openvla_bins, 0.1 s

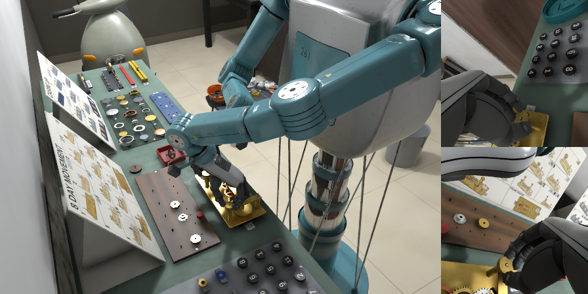R -41 67 993, 4 80 60, -100 -1 9, 11, tips 10 34 123, 24 63 125, 6 57 124. L 22 141 886, 5 81 59, -97 -10 22, 15, tips 19 -32 124, 24 -63 125, 5 -60 124. Base. Camera 717, -4 -81 -59

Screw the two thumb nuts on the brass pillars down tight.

128 128 128 128 128 128 0 123 121 130 128 132 129 128 130 129 128 128 128 128 128 128 1 131 135 130 129 123 130 127 126 129 128 128 128
